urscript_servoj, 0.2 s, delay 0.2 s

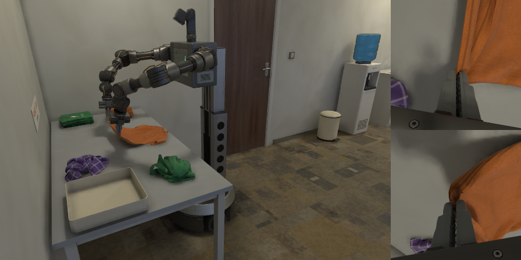R joints 88 23 -115 77 -44 10 57, 618 -142 906, 10 34 -93, -99 0 -10, 4. L joints 83 25 -104 79 -52 3 56, 609 132 905, 11 -34 -93, -99 -3 -11, 3. Torso joints 811. Base. Camera 840 1627 1454, -41 -84 -36, -89 45 -2
servoj([1.5402, 0.4031, -2.0102, 1.3508, -0.7738, 0.1754, 0.9989]) # right
rq_move(246) # right
servoj([1.4513, 0.4295, -1.8216, 1.3804, -0.9062, 0.0541, 0.9710]) # left
rq_move(248) # left
set_torso([0.811])
set_base([0.000, 0.000, 0.0000])

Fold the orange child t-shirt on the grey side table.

servoj([1.4435, 0.3154, -2.0351, 1.1068, -0.6909, 0.2133, 0.8905]) # right
rq_move(241) # right
servoj([1.3734, 0.3514, -1.8531, 1.1529, -0.8075, 0.0746, 0.8410]) # left
rq_move(241) # left
set_base([0.000, 0.000, -0.0001])
